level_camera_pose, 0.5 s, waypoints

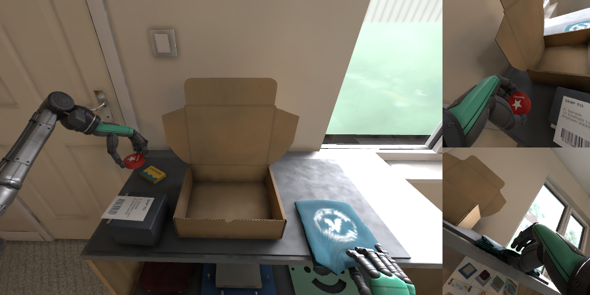R 305 466 226, 4 42 91, 3 -91 42, 17, tips 15 27 125, 21 59 126, 4 59 126, -12 59 122, -28 90 109. L -273 346 465, 18 98 -13, -72 4 -69, 50, tips 15 -14 124, 21 -80 126, 4 -79 125, -13 -72 122, -27 -74 109. Base. Camera 1301, 0 55 83, 100 1 0
R576617306504542591503409542017t500500500i500500500m500500500r500500500l500500500 L432587366518598487428504431050t500500500i500500500m500500500r500500500l500500500 B500500500

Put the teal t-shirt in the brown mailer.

R576615306504542591503409542000t505542480i499477489m500488493r501491498l500498501 L432587366518598487428504431035t503465491i499522496m500513497
